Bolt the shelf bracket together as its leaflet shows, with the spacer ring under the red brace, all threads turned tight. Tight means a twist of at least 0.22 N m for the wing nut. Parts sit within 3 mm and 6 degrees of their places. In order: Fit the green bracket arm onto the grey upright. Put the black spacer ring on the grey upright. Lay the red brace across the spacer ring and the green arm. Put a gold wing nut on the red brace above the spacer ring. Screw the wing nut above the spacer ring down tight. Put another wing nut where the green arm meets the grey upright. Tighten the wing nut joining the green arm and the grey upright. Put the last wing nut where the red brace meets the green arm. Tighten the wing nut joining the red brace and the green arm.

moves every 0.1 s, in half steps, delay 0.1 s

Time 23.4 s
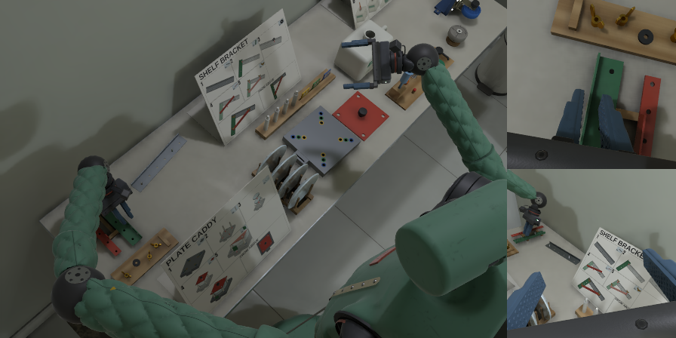C563 R594801487404529505494465594110e724849408 L440901401537586465431500427018e439785315

L500532497
L500520497
L500508497
hold
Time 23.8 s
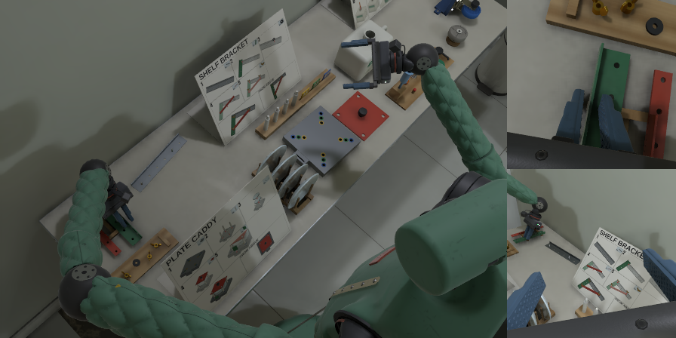C563 R594801487404529505494465594110e724849408 L440906402536586465431499428018e441789317

hold
L500496497500500500482
hold
hold
L500498497
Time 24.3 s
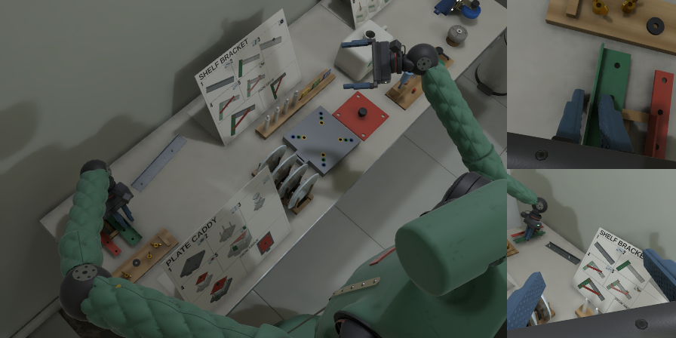C563 R594801487404529505494465594110e724849408 L440906401536586465431499428003e441789317

hold
hold
L500478497e503492510
L500458497e496478505
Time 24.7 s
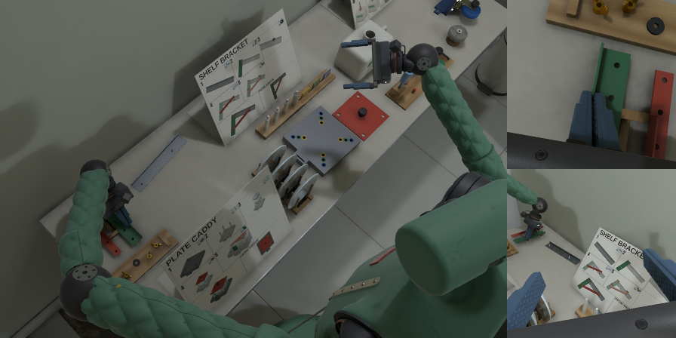C563 R594801487404529505494465594110e724849408 L440905401537586465431499428003e441788316

L504444505503508500500e496472511
L510442510500516500500
L507460509500528500500
L502480503500536500500
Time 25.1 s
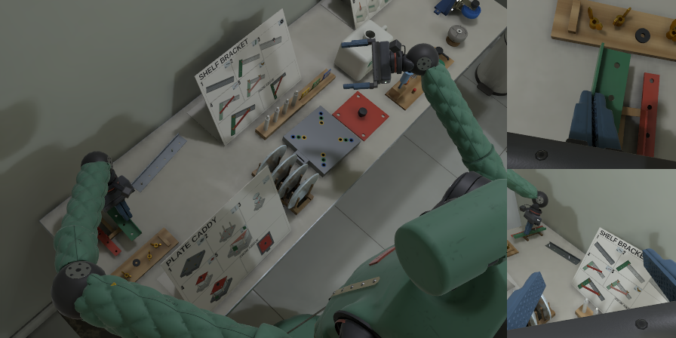C563 R594801487404529505494465594110e724849407 L441895403532586461423500436003e439781317

L500494500500538500500
L498494501500538500500e516496541
L500494500501540502500
L501492502501540502500
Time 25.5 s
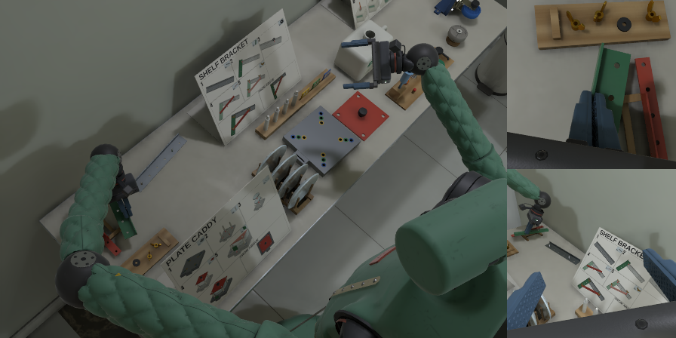C563 R593801487404529505494465594110e724849408 L441895404520586454408500461003e441778322

L502494503500540500500
L502494506500540500500
L502494506501540502500e515494536
L502494506501540502500
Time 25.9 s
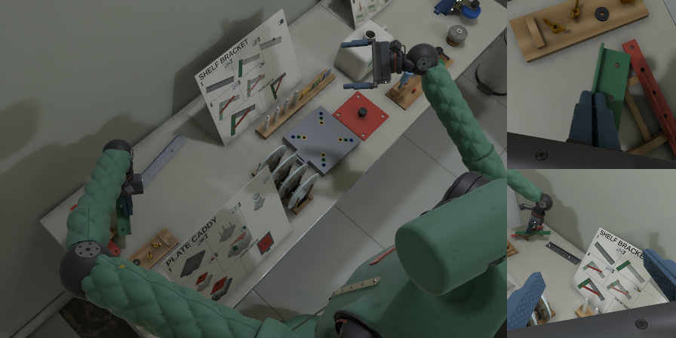C563 R594801487404529505494465594110e724849408 L441895405506586450401500489003e442776327

L503494508500540500500
L503496508500540500500
L503496508501540502500e513496530
L505496509501540502500e513492530
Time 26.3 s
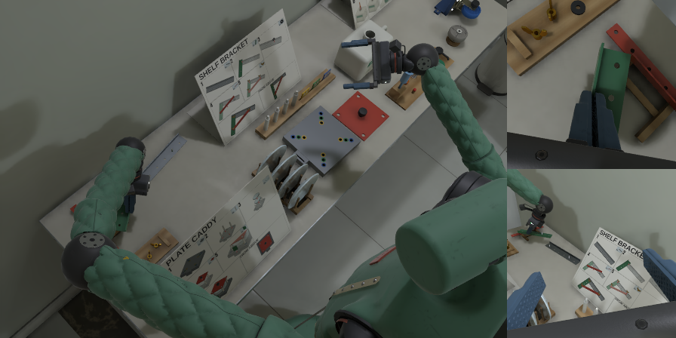C563 R594801487404529505494465594110e724849408 L442894407491586450402500518003e444773330

L503494510500540500500e514492527
L502494509500538500500e511496521
L503494510501538502500e510494520
L505496509503540500500e508496517
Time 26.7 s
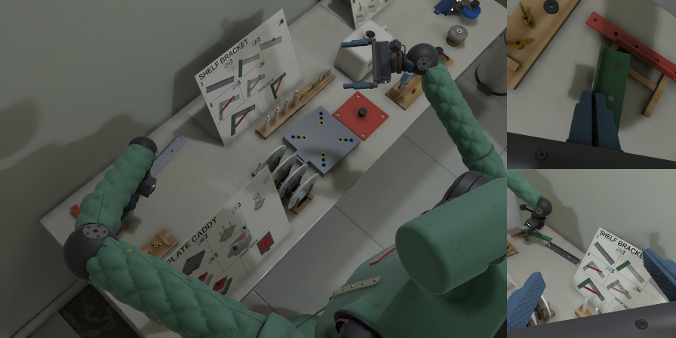C563 R594801487404529505494465594110e724849408 L442894410477586455411500546003e445770333

L503494510502540499500e504516505
L503494510500540500500e502522496
L505496509500538500500e504514505
L506494511501540502500e505498509
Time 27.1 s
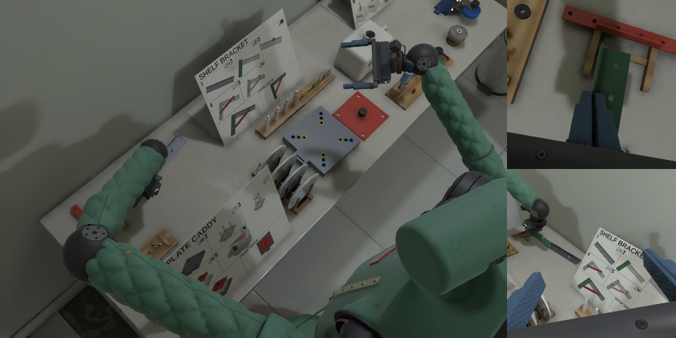C563 R594801487404529505494465594110e724849408 L443894413463586465431500572003e444770332

L504496512503540500500e505494514
L506496511502538499500e503496508
L507494512500540500500e498516491
L506494511500540500500e497522490
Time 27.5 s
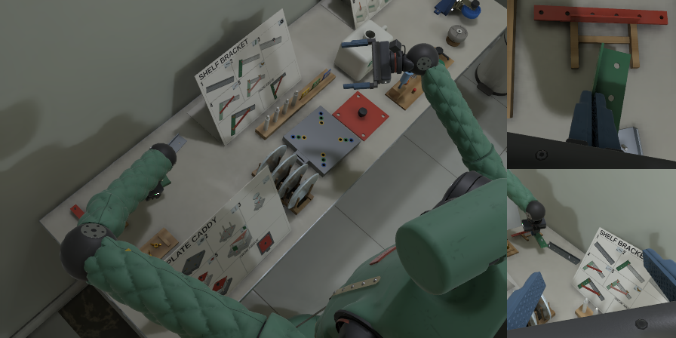C563 R594801487404529505494465594110e724849408 L444894416456586476452500588003e443769331

L506496511502538499500
L504494512503538500500
L507494512501540502500
L508494514500540500500e499512496
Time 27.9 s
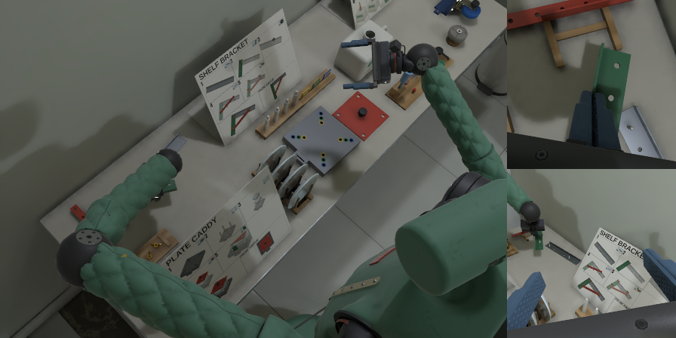C563 R594801487404529505494465594110e724849408 L445893419450586490479499598003e442768329

L510496513500540500500e494524479
L507498509502538499500
L506496511502540499500
L508494514500540500500
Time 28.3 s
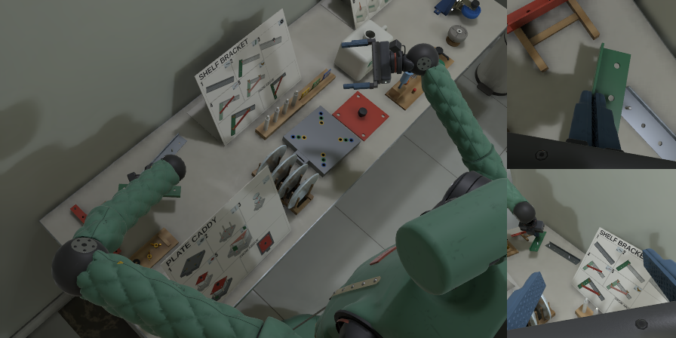C563 R594801487404529505494465594110e724849408 L447893422450586504508500600003e440769324

L510494513500538500500
L509494511502540499500e495508486
L506496508502540499500e491524472
L506500505502540499500
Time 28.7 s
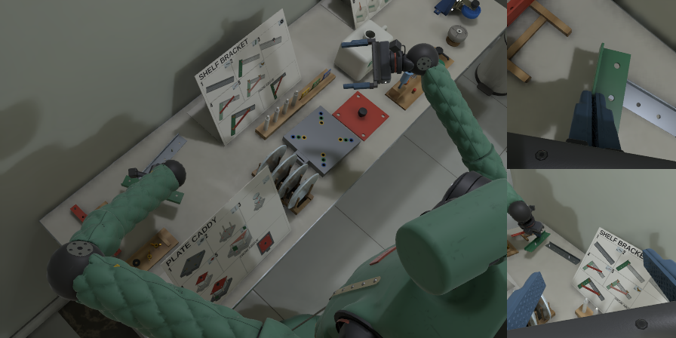C563 R594801487404529505494465594110e724849408 L448893425453586518536500593003e438769320

L508498507503538500500
L507504509501536502500
L510526510500522500500
L509544508
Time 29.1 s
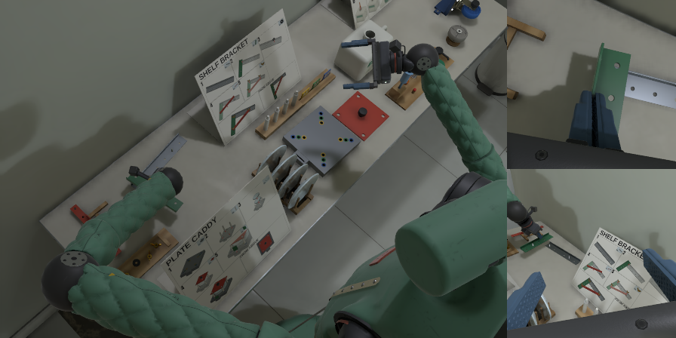C563 R594801487404529505494465594110e724849408 L450896427458586529557500582003e438770318

L506544501
L502528496
L499510496
hold
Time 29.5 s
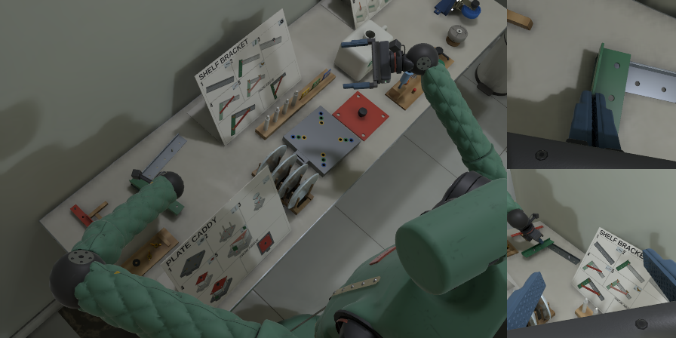C563 R594801487404529505494465594110e724849408 L450904428459586530557499582003e439775320

hold
L502496496499502498500
hold
R500496497
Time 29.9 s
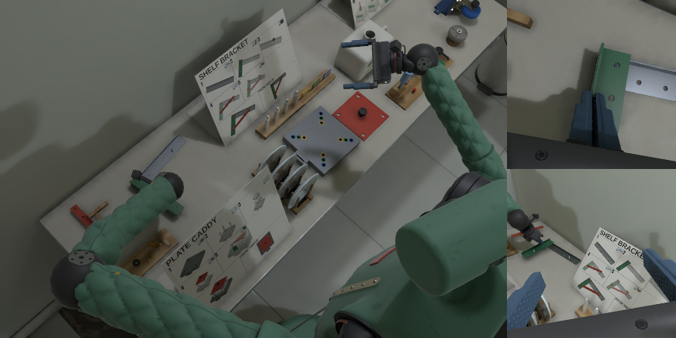C563 R594801487404529505494465594110e724849408 L451904428459586529558500581003e439775320

hold
L505496494
L508496491
L511498491
L509498493
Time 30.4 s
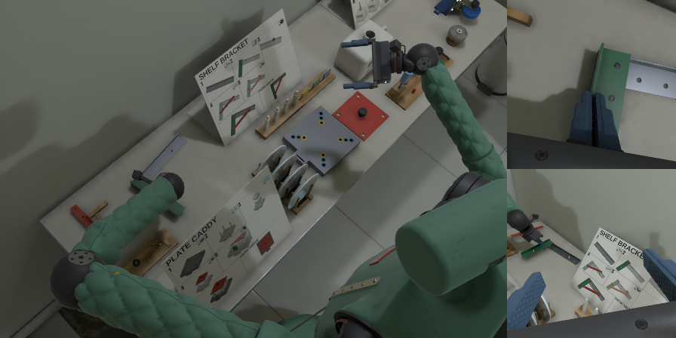C563 R594801487404529505494465594110e724849408 L452904427459586529558500581003e439775319

L505498494
hold
L500498497
L500498497
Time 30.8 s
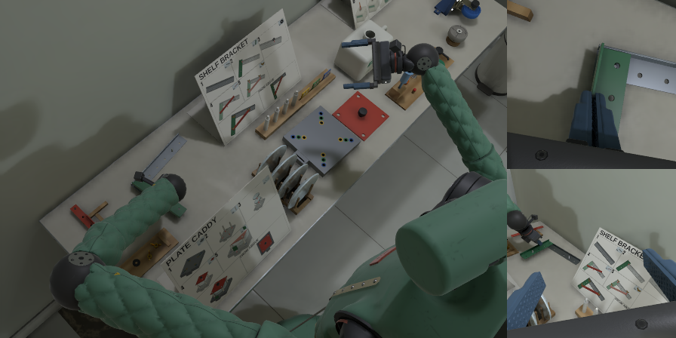C563 R594801487404529505494465594110e724849408 L453904427459586529558500581003e439776319

L502500496
L500502497
L500506497503500500500
L500508497
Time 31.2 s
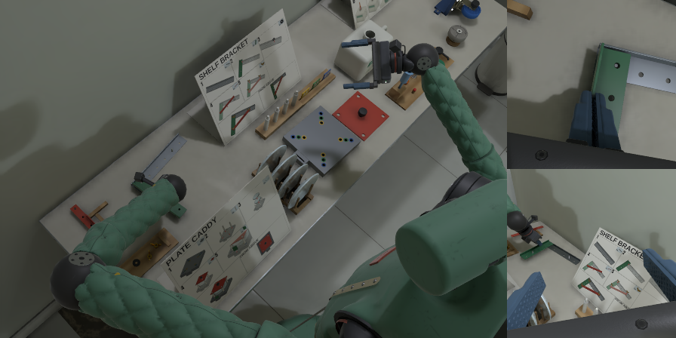C563 R594801487404529505494465594110e724849408 L453905427459586529558500581003e439777319

L500508497
L500506497
L502508496
L502506496
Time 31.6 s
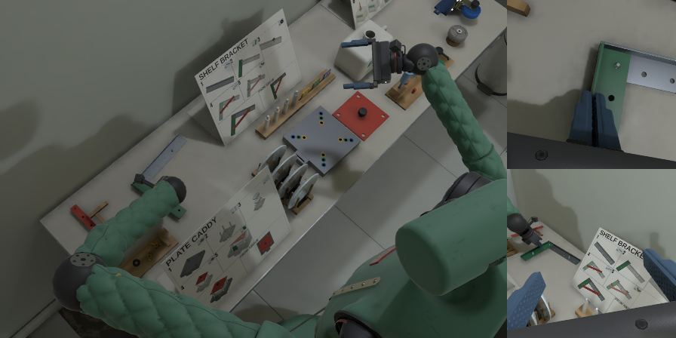C563 R594801487404529505494465594110e724849408 L452908427459586530558499581003e440779319

hold
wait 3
L502498499
hold
hold
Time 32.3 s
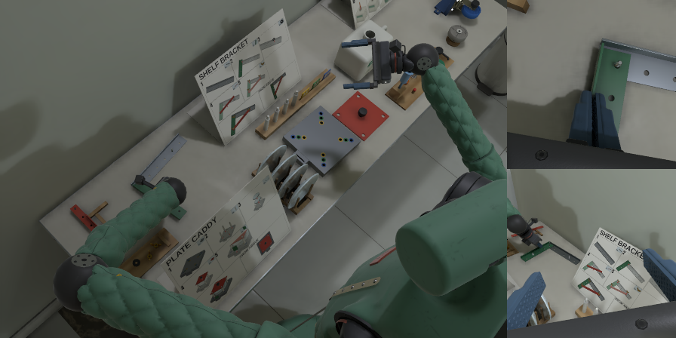C563 R594801487404529505494465594110e724849408 L453908427459586530558499581003e440779320

hold
L500500497500500500510
hold
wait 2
L500498497
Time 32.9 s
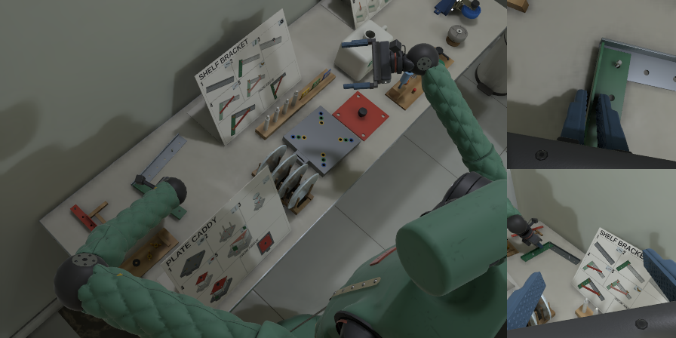C563 R594801487404529505494465594110e724849408 L453909427459586530558499581013e440780320

hold
L500486497
L500466497
L500450487497496500519e494464502
